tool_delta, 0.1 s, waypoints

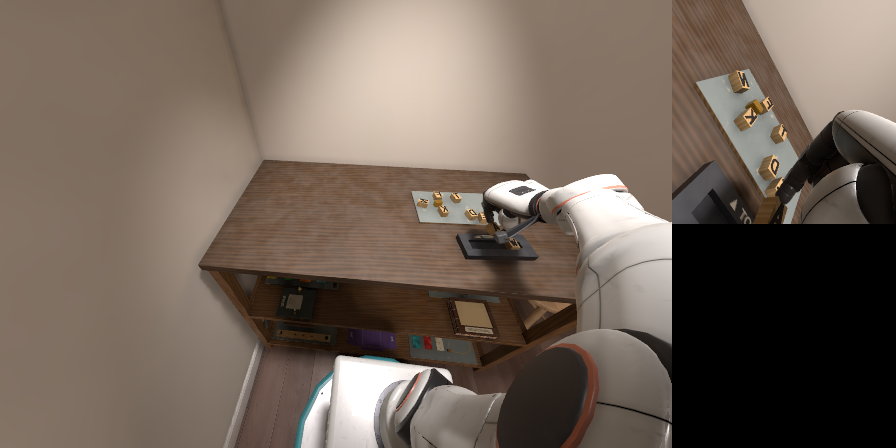R 456 462 442, 36 91 18, -16 -13 98, 15, tips 21 41 176, 21 91 178, 10 64 89, -15 61 80, -32 60 72. Base. Camera 546, 0 72 70, 100 0 0

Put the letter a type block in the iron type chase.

R487479508505497514485t501512497i501489497m500500501r500500500l501499501 B500501500
